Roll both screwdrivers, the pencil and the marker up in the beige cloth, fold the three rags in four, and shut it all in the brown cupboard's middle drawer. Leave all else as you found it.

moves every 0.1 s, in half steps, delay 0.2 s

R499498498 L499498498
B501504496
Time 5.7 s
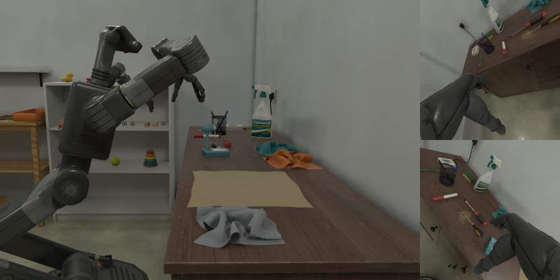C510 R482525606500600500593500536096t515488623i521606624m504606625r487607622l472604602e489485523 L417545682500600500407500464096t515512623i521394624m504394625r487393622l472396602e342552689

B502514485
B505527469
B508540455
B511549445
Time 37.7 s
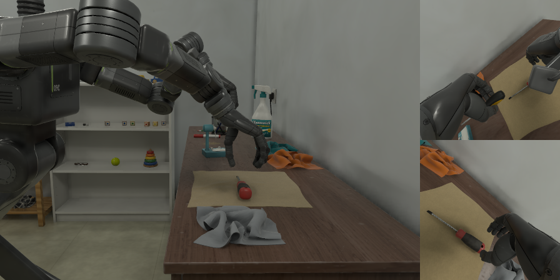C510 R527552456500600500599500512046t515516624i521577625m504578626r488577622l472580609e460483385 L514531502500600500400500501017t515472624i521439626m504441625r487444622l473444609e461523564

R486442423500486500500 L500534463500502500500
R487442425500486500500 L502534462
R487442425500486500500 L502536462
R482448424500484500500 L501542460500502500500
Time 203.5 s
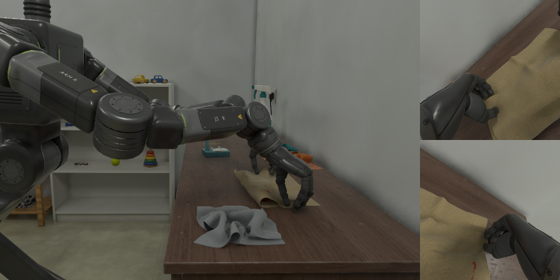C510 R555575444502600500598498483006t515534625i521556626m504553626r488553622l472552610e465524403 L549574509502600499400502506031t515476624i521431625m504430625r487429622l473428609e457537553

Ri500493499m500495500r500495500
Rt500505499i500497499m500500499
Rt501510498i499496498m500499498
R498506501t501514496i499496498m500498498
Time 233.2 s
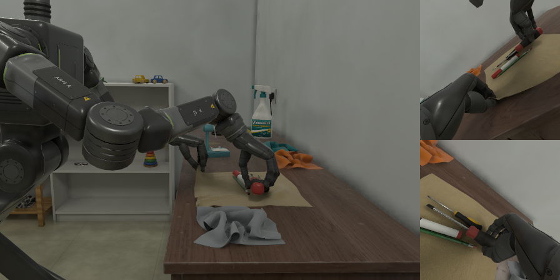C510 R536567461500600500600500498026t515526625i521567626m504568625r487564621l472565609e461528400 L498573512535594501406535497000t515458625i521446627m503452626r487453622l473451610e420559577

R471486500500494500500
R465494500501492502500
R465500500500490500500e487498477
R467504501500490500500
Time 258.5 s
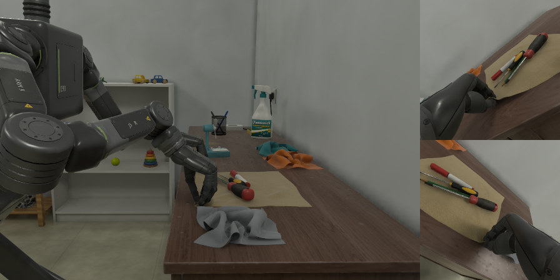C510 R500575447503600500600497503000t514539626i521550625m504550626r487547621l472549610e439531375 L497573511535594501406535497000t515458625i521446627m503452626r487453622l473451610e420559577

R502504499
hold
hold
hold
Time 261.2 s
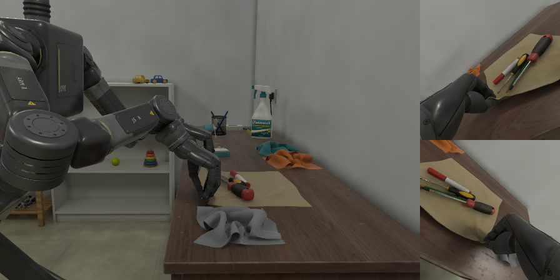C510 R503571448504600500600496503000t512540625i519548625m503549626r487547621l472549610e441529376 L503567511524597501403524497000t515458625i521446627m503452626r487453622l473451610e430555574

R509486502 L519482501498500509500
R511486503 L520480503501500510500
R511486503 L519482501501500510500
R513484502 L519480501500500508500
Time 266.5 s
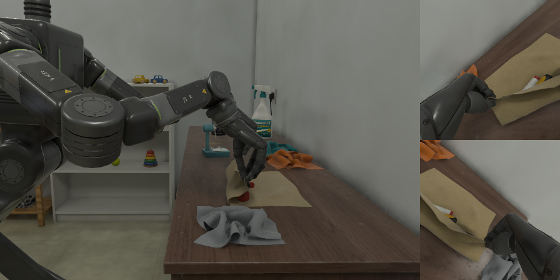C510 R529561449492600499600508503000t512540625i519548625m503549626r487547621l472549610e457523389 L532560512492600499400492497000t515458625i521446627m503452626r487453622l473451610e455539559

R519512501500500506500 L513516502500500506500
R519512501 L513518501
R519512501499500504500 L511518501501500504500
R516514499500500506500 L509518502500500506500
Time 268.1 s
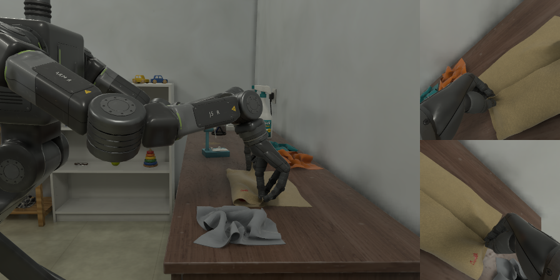C510 R539572449480598499598520503000t512541625i519548625m503550626r487547621l472549610e462524399 L538572512480598499402480497000t515458625i521446627m503452626r487453622l473451610e458536553

R500498500 L498498501
R500500500 L498500501
R498502501 L498502501
R498504501 L496504501501500502500
R498506501499500502500 L494504502
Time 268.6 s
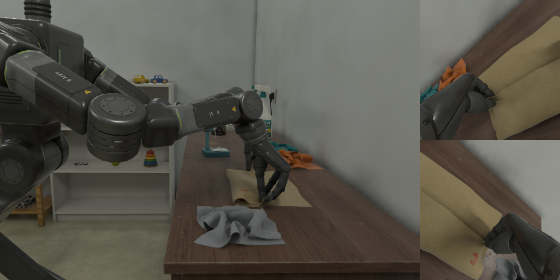C510 R539573449480598499598520503000t512541625i519548625m503550626r487547621l472549610e462524399 L538573512480598499402480497000t515458625i521446627m503452626r487453622l473451610e458536553

R498506499 L494504502
R496504501 L494504502
R496502499 L492502502
R494500500 L490500501
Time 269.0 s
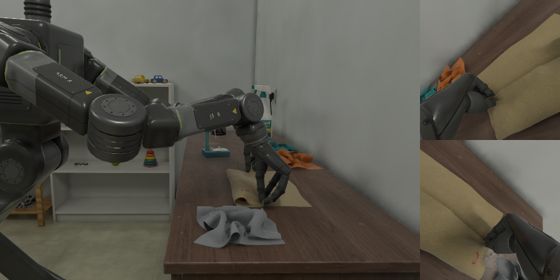C510 R539574449479598499598521503000t512541625i519548625m503550626r487547621l472549610e463525400 L538574512479598499402479497000t515458625i521446627m503452626r487453622l473451610e458537553

L488500501
R492498500 L488500501
R492498500 L488498501
R492498500 L488498501e498500509
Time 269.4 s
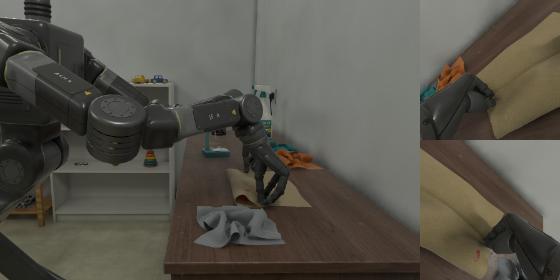C510 R538574448479598499598521503000t512541625i519548625m503550626r487547621l472549610e462525399 L536574512479598499402479497000t515458625i521446627m503452626r487453622l473451610e457538554

R492498500 L488498501
R492498500 L490498501
R492498500 L490498501
L492498500
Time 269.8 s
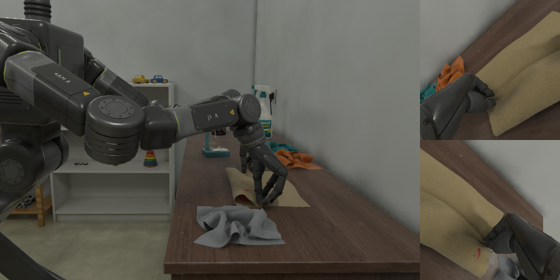C510 R537574448479598499598521503000t512541625i519548625m503550626r487547621l472549610e462525398 L534574512479598499402479497000t515458625i521446627m503452626r487453622l473451610e456539555

hold
hold
hold
hold
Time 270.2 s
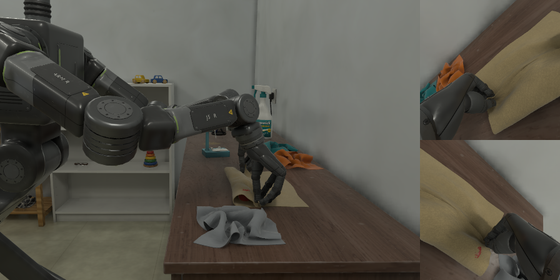C510 R536574448479598499598521503000t512541625i519548625m503550626r487547621l472549610e461525398 L533574512479598499402479497000t515458625i521446627m503452626r487453622l473451610e456539555

hold
R498498499 L496498501
R498498499501500502500
R496498499 L495498504
R496498499501502504500 L493496504
R496496499 L491496505
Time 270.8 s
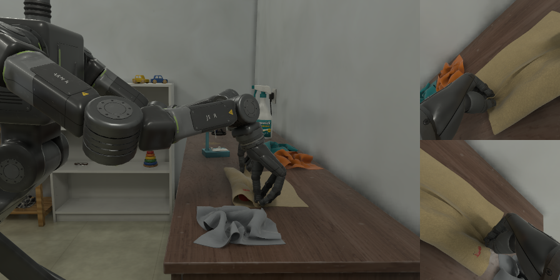C510 R536574448478597499597522503000t512541625i519548625m503550626r487547621l472549610e461525398 L533574512479598499402479497000t515458625i521446627m503452626r487453622l473451610e455539556

R495496497501500504500 L491498505
L493498504
R496498499499500502500 L492498502
R494498500499500502500 L492498502
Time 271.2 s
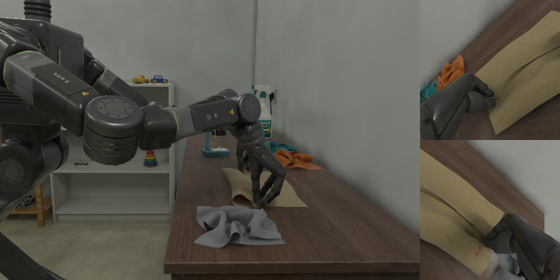C510 R536574448476597500597524503000t512541625i519548625m503550626r487547621l472549610e461525398 L532574513479598499402479497000t515458625i521446627m503452626r487453622l473451610e455540557

R494498500499500502500 L490498503
R494498500 L490498503
R494498500499500502500
L494498502
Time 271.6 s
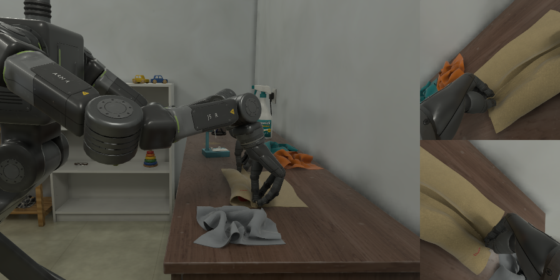C510 R535574448474597499597526503000t512541625i519548625m503550626r487547621l472549610e462525398 L530574513479598499402479497000t515458625i522446627m503452626r487453622l473451610e454541557

R496498499501500502500 L494498502
hold
hold
hold
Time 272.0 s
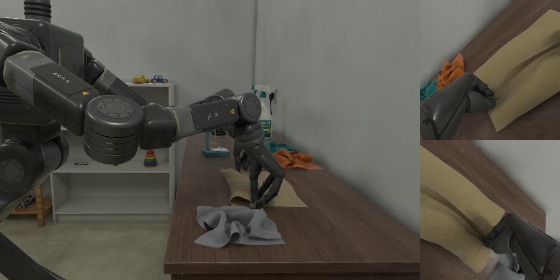C510 R534574447473596500596527503000t512541625i519548625m503550626r487547621l472549610e461525398 L530574513479598499402479497000t515458625i522446627m503452626r487453622l473451610e454541558

R498498501
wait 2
R498494501 L498494501499500498500
R501490502499500498500 L500490500
R501482504498500494500 L502484501501500496500
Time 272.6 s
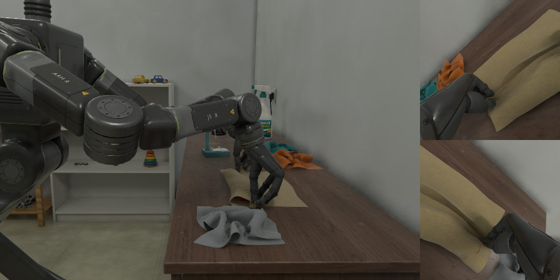C510 R534574447473596500596527503000t512541625i519548625m503550626r487547621l472549610e462525398 L530574513479598499402479497000t515458625i522446627m503452626r487453622l473451610e454541558

R504476505499500490500 L504478499500500494500
R501468504499498488500 L502472499499500490500
R499464504501498487500 L499468498499500490500
R493464504501500487500e496488480 L494466500501500489500
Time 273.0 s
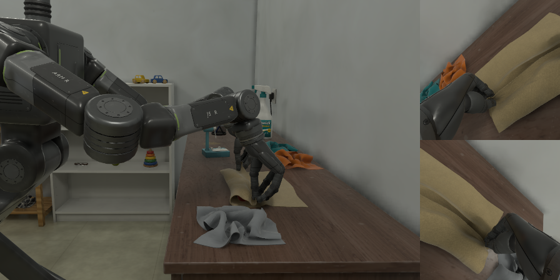C510 R535570448478598499598522503000t512541625i519548625m503550626r487547621l472549610e461524397 L531571513483599499401483497000t515458625i521446627m503452626r487453622l473451610e454541558

R489464505501500487500 L489466499501500489500
R484464502501500487500 L485466500499500490500
R482464503501500489500 L484468501500500492500
R478468502499500490500 L482470501500500492500
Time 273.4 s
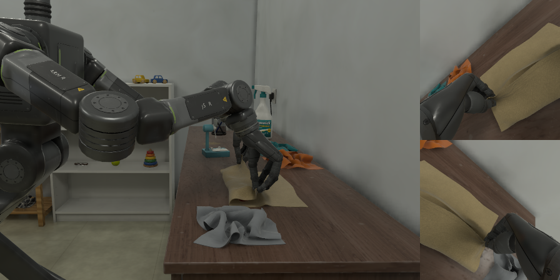C510 R534564449487599499599513503000t512541625i519548625m503550626r487547621l472549610e460522393 L530564513490600500401490497000t515458625i521446627m503452626r487453622l473451610e453541560

R476470503499500490500 L477474500500500492500
R471474502501500489500 L473478499501500489500
R469478501501500489500 L469480501501500489500
R465484500501500489500 L466484499501500489500
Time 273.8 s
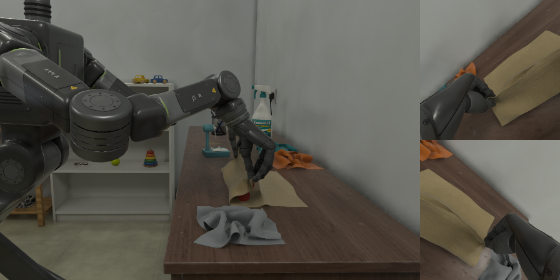C510 R530558449494600500600506503000t512541625i519548625m503549626r487547621l472549610e458522389 L526560512496600500400496497000t515458625i521446627m503452626r487453622l473451610e451542562

R463486500499500488500 L465486500499500490500
R463490500501500487500 L463490500501500489500
R463494500501500489500 L463494500501500487500
R463500500500500492500 L465500500501500489500
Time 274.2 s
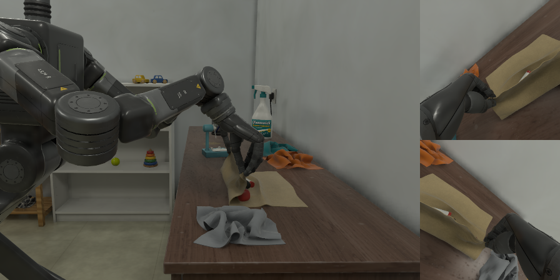C510 R525556449501600500600499503000t512541625i519547624m503549626r487547621l472549610e454523384 L521557512503600500400503497000t515458625i521446627m503452626r487453622l473451610e448545565

R465506500500500494500 L466504499499500490500e474514520
R466512499500500494500 L467510501499500490500
R466516499500500494500 L467514501499500490500
R465518502 L467516501500500492500
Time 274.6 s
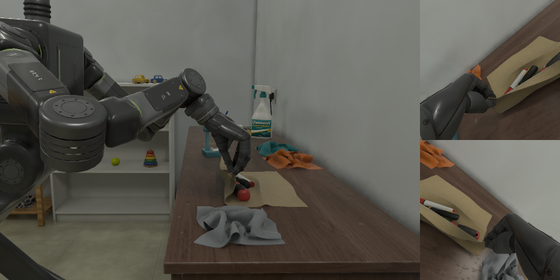C510 R517557448507600500600493503000t512541625i519547624m503549626r487547621l472549610e449525380 L514558512511599500401511497000t515458625i521446627m503452626r487453622l473451610e443548569

R467518501499500496500 L468516499502500491500
R467518501500500494500 L468518499501500489500
R466518499500500494500 L467518501501500489500
R466518499500500494500 L467518501499500490500
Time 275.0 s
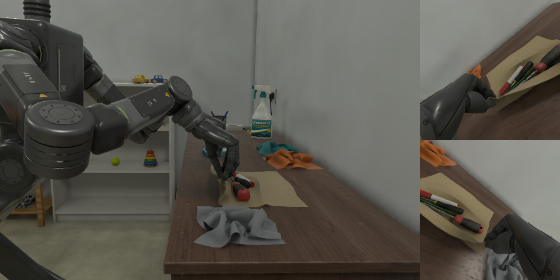C510 R511561448510599500599490503000t512541625i519547624m503549626r487547621l472549610e445527378 L508561512518598501402518497000t515458625i521446627m503452626r487453622l473451610e437552571

R469518501 L468516499500500492500
R469520501499500496500 L469518501500500492500
R470522498 L469520501500502494500
R469522501499500498500e482504488 L471522500500500494500
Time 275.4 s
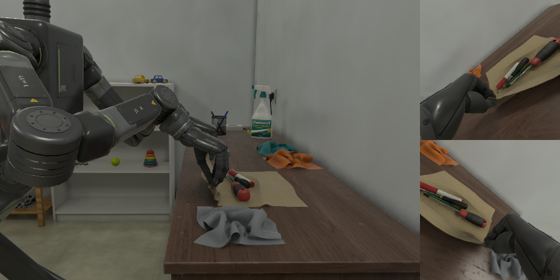C510 R506564448513599500599487503000t512541625i519547624m503549626r487547621l472549610e441529376 L503565512523597501403523497000t515458625i521446627m503452626r487453622l473451610e430555574

R469522501501500498500e482504488 L471520500500500494500
R469522501 L471522500500500494500
R471522500499500498500 L471520502500500494500
R473518501499500496500 L475518499
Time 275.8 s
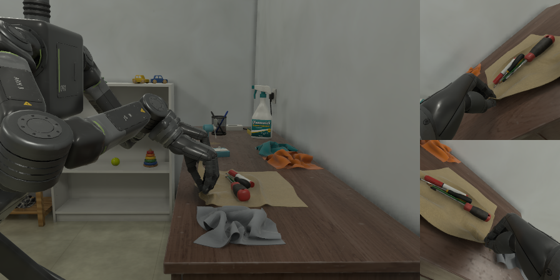C510 R500570448515599501599485503000t512541625i519547624m503549626r487547621l472549610e437530374 L497569512528596501404528497000t515458625i521446627m503452626r487453622l473451610e424558576

R477516500 L477516500499500496500e480502510
R484512501 L484512501
R490506501 L488508501501500498500
R494504502
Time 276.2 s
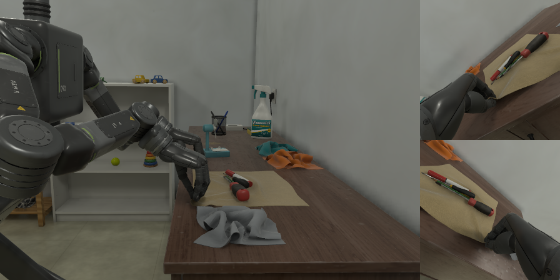C510 R496573448517599500599483503000t512541625i519547624m503549626r487547621l472549610e434532373 L493573511531595501405531497000t515458625i522445627m503452626r487453622l473451610e420559578

hold
hold
R500498500
hold
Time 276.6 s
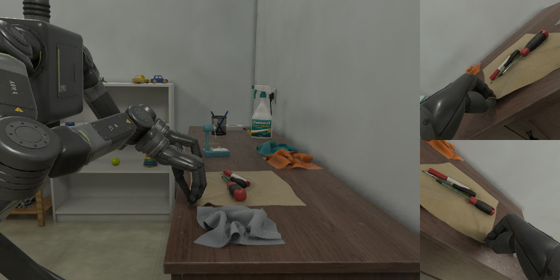C510 R495574448517599500599483503000t512541625i519547624m503549626r487547621l472549610e434532373 L492573511531595501405531497000t515458625i522445627m503452626r487453622l473451610e419559578

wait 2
Rt505523491m502493497
Rt505514494i501497498m501500498r500505501l499505500
R498496501t504497498i502510501m501512500r499515501l499513501
Rt503485500i501519502m500518500r500518501l499520500
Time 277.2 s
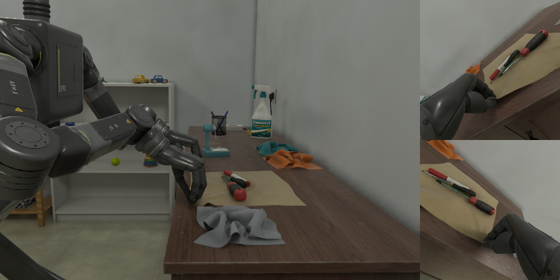C510 R495573448517599500599483503000t512541625i520547624m504551626r487550622l472552610e434532373 L492573511531595501405531497000t515458625i522445627m503452626r487453622l473451610e419559578

R498496501501498498500t503482500i501521501m500516500r501512500l501517500
Rt501484500i501517499m500511499r501509499l501509499
Rt500494500i501507499m500504500r501506499l501504499
Rt500499500i500501500
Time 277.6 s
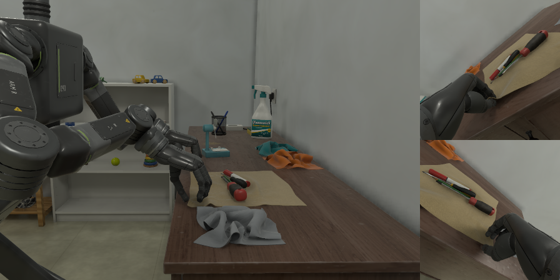C510 R495573448518598501598482504031t515524624i521570625m504569625r487567622l472570610e433532372 L492573511531595501405531497000t515458625i522445627m503452626r487453622l473451610e419559578

Rr500502500
Rt500501500
hold
R501494502
R502488501
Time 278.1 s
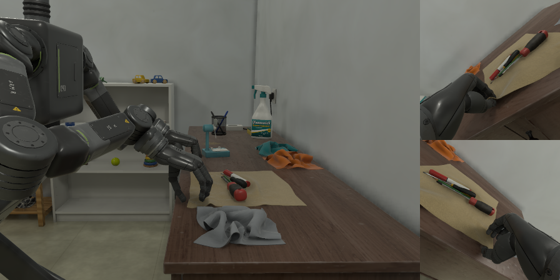C510 R495573448518598501598482504030t515524624i521569626m504569626r488570621l472571609e433532372 L492573511531595501405531497000t515458625i522445627m503452626r487453622l473451610e419559578

R505478505499502502500
R510470505499502504500
R518464513499500504500
R529466521500498506500
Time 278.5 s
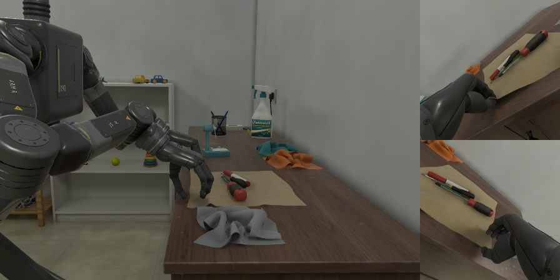C510 R496569448516599500599484503030t515524624i521569626m504569626r488570621l472571609e435531373 L492573511531595501405531497000t515458625i522445627m503452626r487453622l473451610e419559578

R540472532500498506500
R548480536500498506500
R549484540500498506500e550498544
R549486540500498506500e550494544
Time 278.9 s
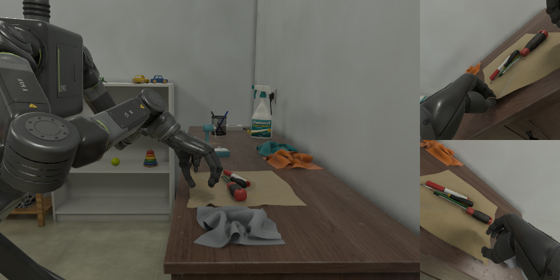C510 R504564454512599501599488504030t515524624i521569626m504569626r488570621l472571609e443531379 L492573511531595501405531497000t515458625i522445627m503452626r487453622l473451610e419559578

R549488542500498506500
R549490542500496506500
R548494543500496506500
R546500543500496506500
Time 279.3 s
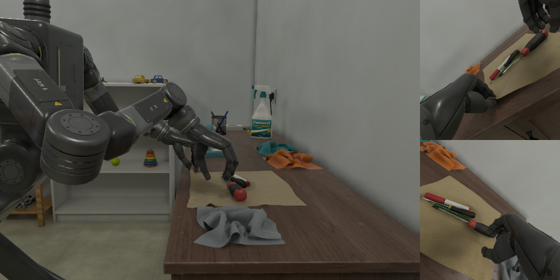C510 R512563461508600500600492506030t515524624i521569626m504569626r488570621l472571609e452530388 L492573511531595501405531497000t515458625i522445627m503452626r487453622l473451610e419559578

R546506543500498506500
R546510545499498504500
R543510542499498504500
R538510539499496504500
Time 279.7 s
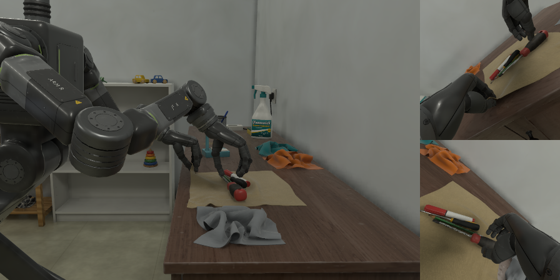C510 R522564471503600500600497508030t515524624i521569626m504569626r488570621l472571609e459530398 L492573511531595501405531497000t515458625i522445627m503452626r487453622l473451610e419559578

R531506529499498504500
R521504521501498502500
R512500511
hold
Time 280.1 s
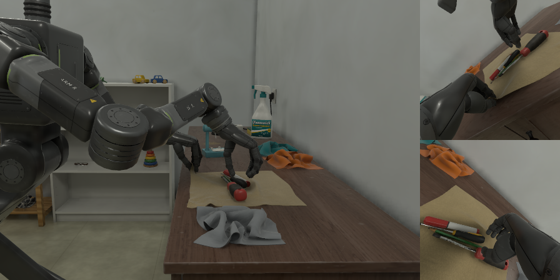C510 R528566476500600500600500510030t515524624i521569626m504569626r488570621l472571609e463530406 L492573512531595501405531497000t515458625i522445627m503452626r487453622l473451610e419559578

R498498501500500500500
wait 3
Rt500502499i500497499m500498499r500498500l500498500
R498500501500498500500t501508499i500495499m500497499
R498502501500496500500t500502500i500498500m500499500
R500506500500492500500t501507498i500496499m500498499
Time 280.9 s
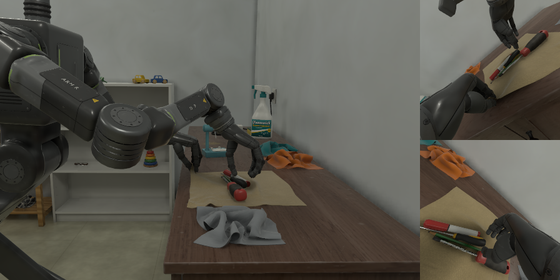C510 R528566476500600500600500510028t515525624i521567625m504568625r488569621l472571609e463530407 L492573512531595501405531497000t515458625i522445627m503452626r487453622l473451610e419559578

R500506500500490500500t499497500i500502500m500501500
R500508500502488499500t499497501
R499510502502488499500i500503501m500501501
R501512502499486498500
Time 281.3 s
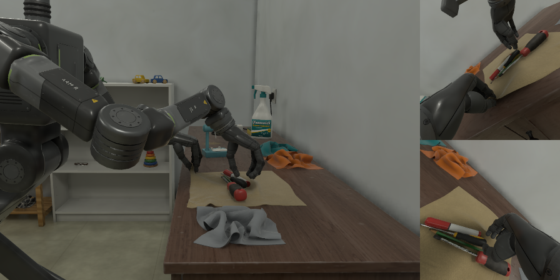C510 R528567476500600500599500515022t515529623i521565625m504567625r488568621l472570609e462530406 L492573512531595501405531497000t515458625i522445627m503452626r487453622l473451610e419559578

R499512502499488498500
R498512501
R498510501
R499510498e499498498
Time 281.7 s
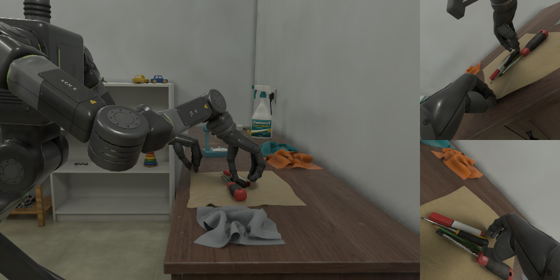C510 R529570477500600500597500523027t515526625i521567626m504568626r488568621l472570609e462531405 L492573512531595501405531497000t515458625i522445627m503452626r487453622l473451610e419559578

R498512499
R498512499t500499500
R498510499
R498506501
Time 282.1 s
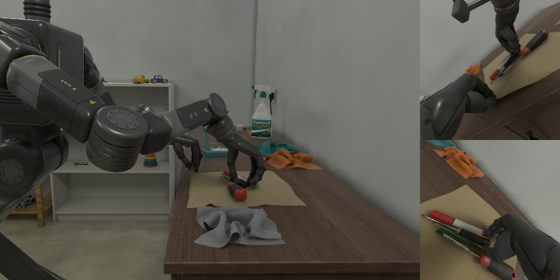C510 R529572477500600500597500523025t515527624i521567626m504568626r488568621l472570609e461531405 L492573512531595501405531497000t515458625i522445627m503452626r487453622l473451610e419559578

Rt500498500
hold
Rt500497501
Rt500499501
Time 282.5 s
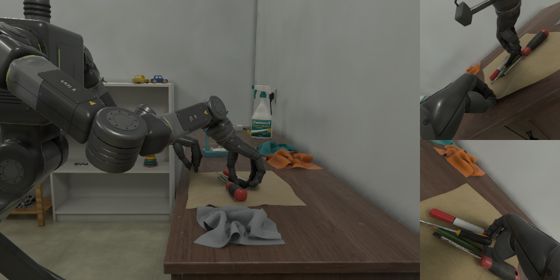C510 R529573477500600500597500523026t515527624i521567626m504568626r488568621l472570609e461531405 L492573512531595501405531497000t515458625i522445627m503452626r487453622l473451610e419559578

hold
hold
hold
Rt500506500i500495500m500495500r500497500l500496500
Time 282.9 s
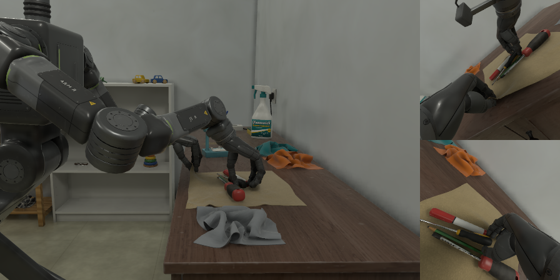C510 R529573477500600500597500523026t515526625i521567626m504568626r488568621l472570609e461531405 L492573512531595501405531497000t515458625i522445627m503452626r487453622l473451610e419559578

Rt500507500i500494500m500494500r500496500l500495500
Rt500507500i500494500m500494500r500496500l500495500
Rt500504499i500498499m500499499r500495500l501495500
Rt501511496i500495498m500498498r500493500l501494500
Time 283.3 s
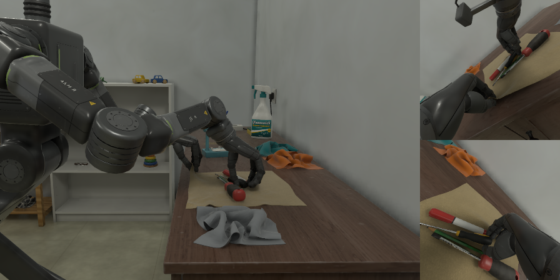C510 R529573477500600500597500523020t515529625i521564626m504564626r488565621l472566609e461531405 L492573511531595501405531497000t515458625i522445627m503452626r487453622l473451610e419559578

Rt502519494i500491497m500496498
Rt502522492i499488496m501494498
hold
Ri499487496
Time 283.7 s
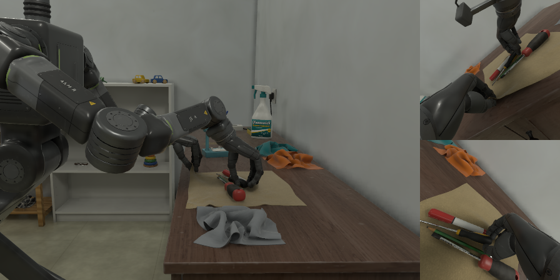C510 R529573477500600500597500523017t515532624i521564626m504564625r488558621l473559609e461531405 L492573512531595501405531497000t515458625i522445627m503452626r487453622l473451610e419559578

Rt502519494m500493498
hold
hold
hold
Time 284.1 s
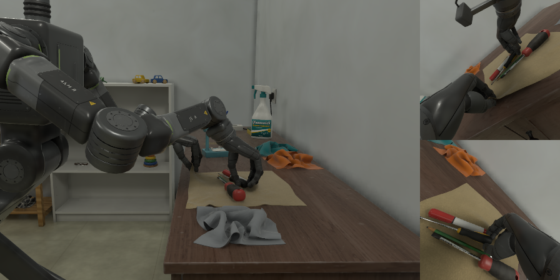C510 R529573477500600500597500523016t515533624i521564626m504564626r488557621l473559609e461531405 L492573511531595501405531497000t515458625i522445627m503452626r487453622l473451610e419559578

R498494499
R498492499
R499484498
R499478498501498502500
